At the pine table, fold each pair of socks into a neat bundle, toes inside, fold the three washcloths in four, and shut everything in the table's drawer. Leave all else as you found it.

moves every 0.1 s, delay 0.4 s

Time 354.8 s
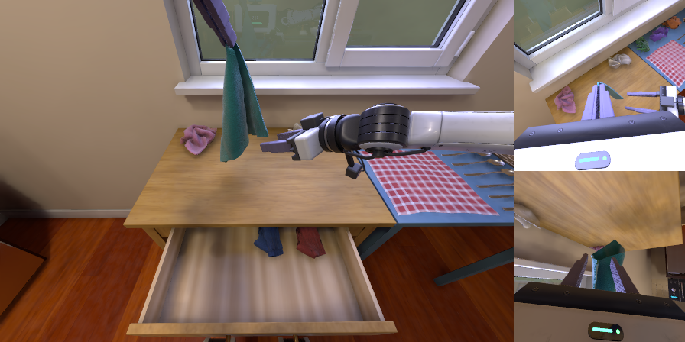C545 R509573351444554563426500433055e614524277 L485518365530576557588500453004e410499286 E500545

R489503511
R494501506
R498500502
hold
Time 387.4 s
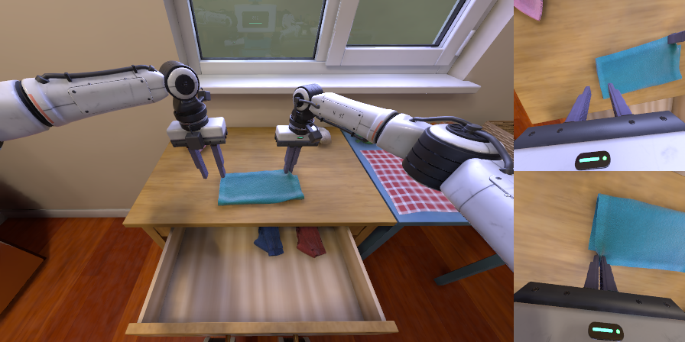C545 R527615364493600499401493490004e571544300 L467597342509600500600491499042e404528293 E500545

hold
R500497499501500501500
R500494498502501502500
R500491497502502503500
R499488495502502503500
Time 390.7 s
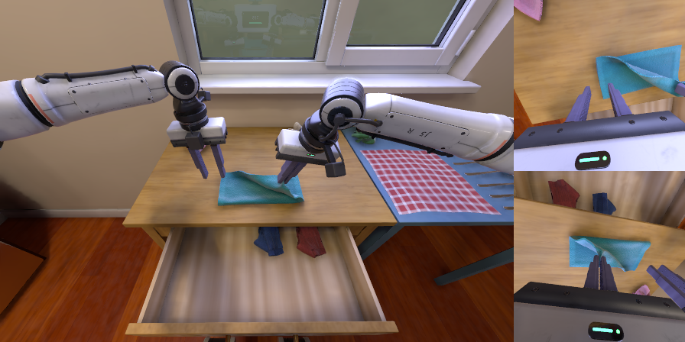C545 R518595336476594524403477494004e602539289 L467597342509600500600491499042e404527293 E500545

R507509514495500500500
R507510512496500500500
R506511511496500500500
R505512511496500500500
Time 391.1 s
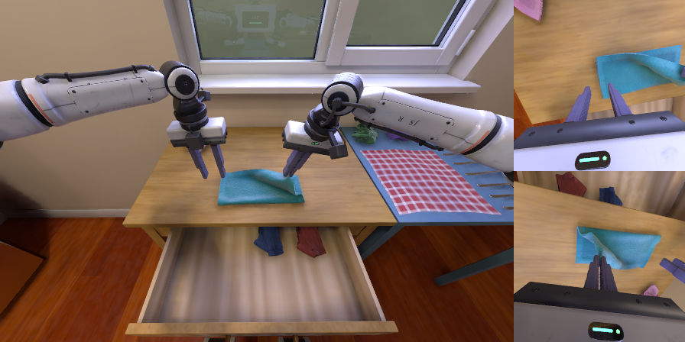C545 R522597344476596516403477496004e600540290 L467597342509600500600491499042e404527293 E500545

R504513510496500500500
R504513508496501500500
R503512507496501500500
R502511506497500500500
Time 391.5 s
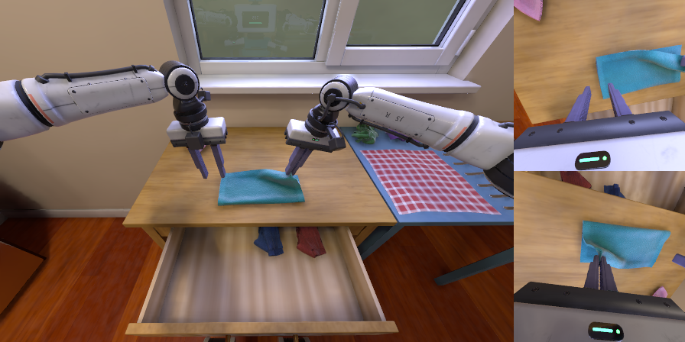C545 R525602350476597509403476497004e596541292 L467597342509600500600491499042e404527293 E500545

R502511505498500500500
R502511504498500500500
R501510504
R500509503499500500500
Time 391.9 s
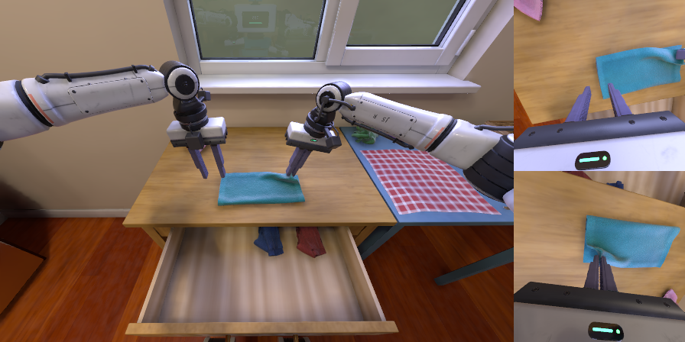C545 R527607353476597503403476499004e592544294 L467597342509600500600491499042e404527293 E500545

R501505502
hold
hold
hold
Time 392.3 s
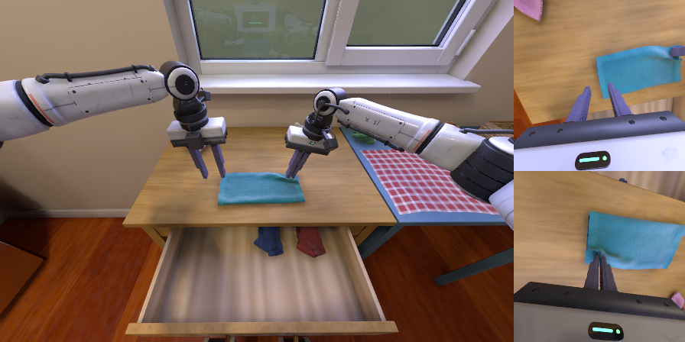C545 R527612355476597501403476500004e589546295 L467597342509600500600491499042e404527293 E500545

R499498504
R498496508499501501510
R498495509499501501506
R499494507500500500520
R503493504
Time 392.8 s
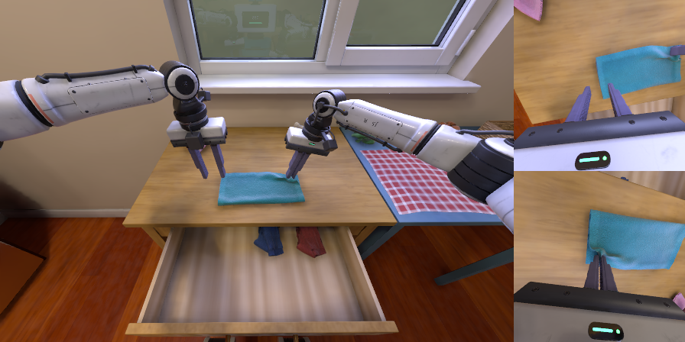C545 R528613356477597500403477500004e589546295 L467597342509600500600491499042e404528293 E500545

R507492501500500500514
R512489499
R513487498500500500503
R510488497500500499500
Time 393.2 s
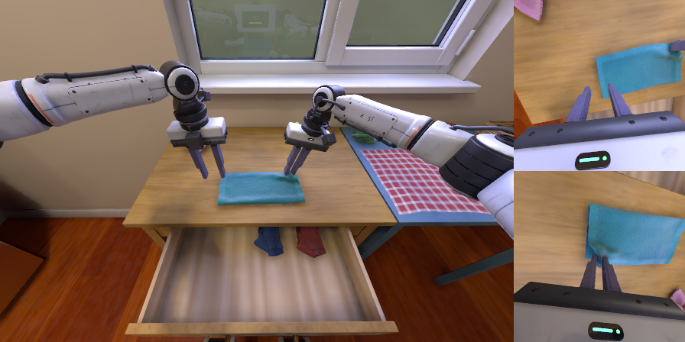C545 R527611359476597500403476500014e585545297 L467597342509600500600491499042e404527293 E500545

R506490495500500498503
R503492492500500496500
R501493490500500495500
R499494487500500495500
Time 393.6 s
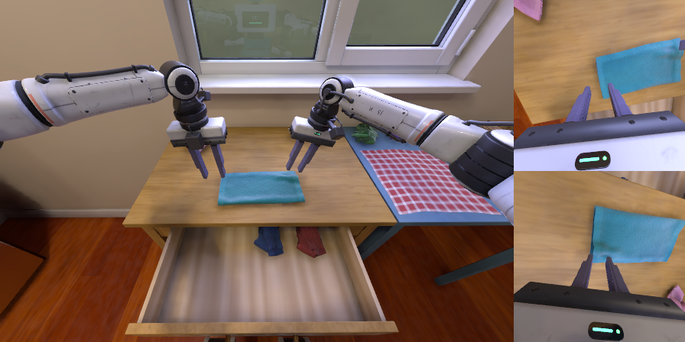C545 R532606359476597500403476501031e588543296 L467597342509600500600491499042e404528293 E500545

R499496485500500495504
R499497484500500495500
R498498484499500495500
R496498485499500496500
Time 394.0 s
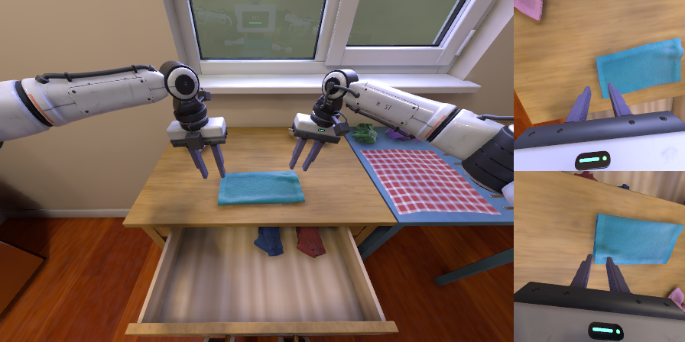C545 R533602356481598500402481500034e590540295 L467597342509600500600491499042e404528293 E500545

R496499488500500497500
R498500493
hold
hold
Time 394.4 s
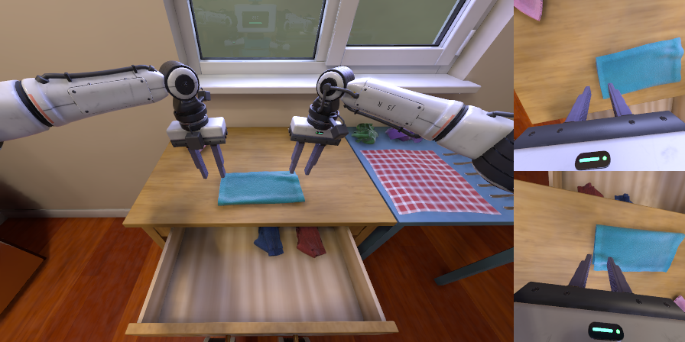C545 R533601349489599500401489501038e592539294 L467597342509600500600491499042e404528293 E500545

R498502500 L506504500500499501500
R495503499500499499503 L512508501500498502500
R495506499500498498500 L514511502500498502500
R495508500500497498500 L514513502500498502500
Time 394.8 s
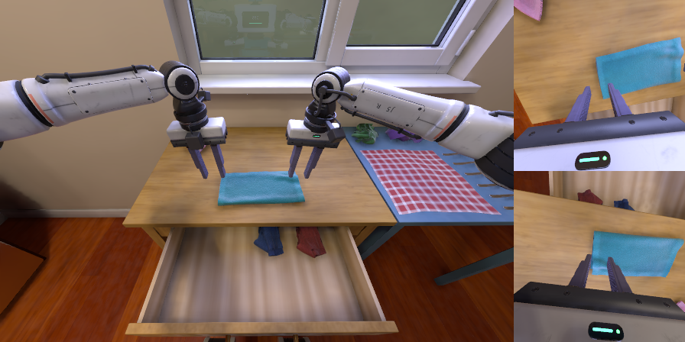C545 R531600345492600500400492501038e592538294 L467597342509600500600491499042e404528293 E500545

R495510500500497498500 L512515502500497502500
R496512499500497498500 L509517502500497502500
R499514500500498498500 L505518501
R500516500 L502517500500500501500
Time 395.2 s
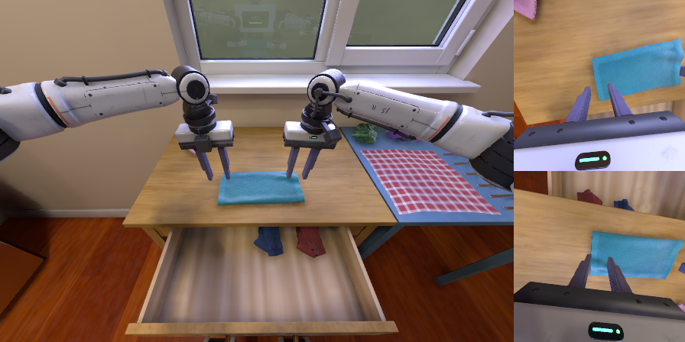C545 R530602345493600500400493499041e590538295 L471600342507600500600493501042e408529295 E500545

R500516500 L500516500
R500514500 L500514500
R500508500 L500508500
hold
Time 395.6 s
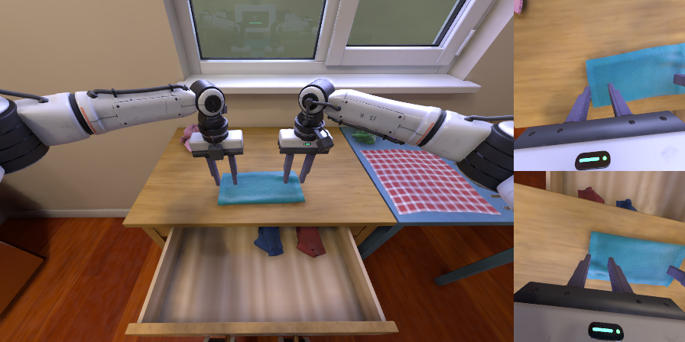C545 R528607345496600500400496495041e588540296 L475607343504600500600496505042e413532298 E500545

hold
hold
R500501500 L499501500
R500502500 L499503500
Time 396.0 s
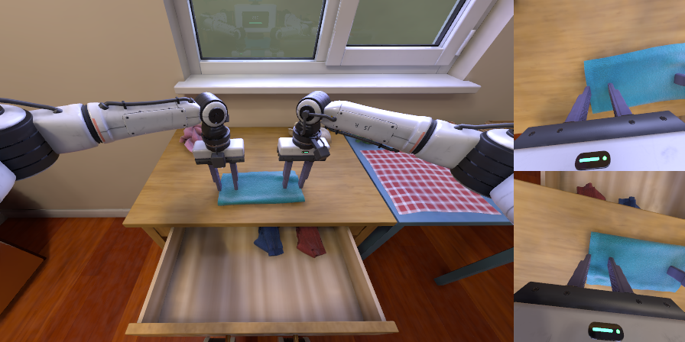C545 R529613345496600500400496495041e588543296 L475613343503600500600497505042e414535298 E500545

R500503500 L500504500
L500504500
R500502500 L500504500
R500503500500500500494 L500504500500499500494
R499503500 L501504500
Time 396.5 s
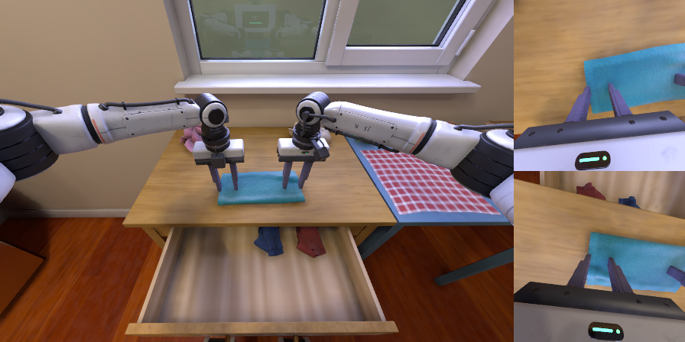C545 R528613345496600500400496495041e588543296 L475613343503600500600497505042e414535298 E500545

R498502500499500500490 L502504500499500500490
R497503500 L503504500
R497503500500500500490 L503504500500500500493
R497503500500500500494 L504505500
